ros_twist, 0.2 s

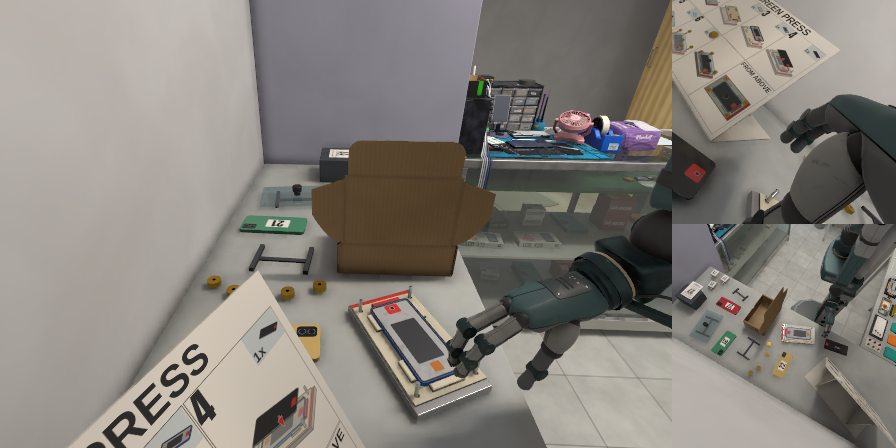R 8 498 104, -8 42 -90, 0 91 42, 81, tips 15 -1 124, 21 95 125, 4 95 125. Base. Camera -251 716 452, 87 -12 -49, -13 -99 1

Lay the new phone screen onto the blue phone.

twist: {linear: {x: 0.000, y: 0.000, z: 0.000}, angular: {x: 0.00, y: 0.00, z: 0.00}}
gripper: {position: 0.081}
thumb: {thumb_x: 0.000, thumb_y: 0.000, thumb_z: 0.000}
index: {index_x: 0.000, index_y: 0.000, index_z: 0.000}
middle: {middle_x: 0.000, middle_y: 0.000, middle_z: 0.000}
cmd_vel: {linear: {x: -0.266, y: 0.000}, angular: {z: 0.00}}
